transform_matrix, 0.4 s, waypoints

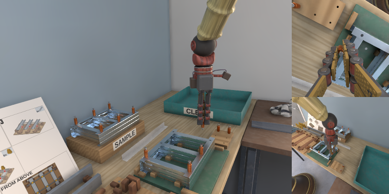R 303 -580 113, -1 1 -100, -16 99 1, 9. Base. Camera 341 145 431, 23 -93 -30, -97 -22 -7
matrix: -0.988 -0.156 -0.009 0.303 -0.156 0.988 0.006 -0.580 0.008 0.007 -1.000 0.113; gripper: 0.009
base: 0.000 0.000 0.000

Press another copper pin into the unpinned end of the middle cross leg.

matrix: -0.988 -0.156 -0.001 0.410 -0.156 0.988 0.008 -0.517 0.000 0.009 -1.000 0.115; gripper: 0.000
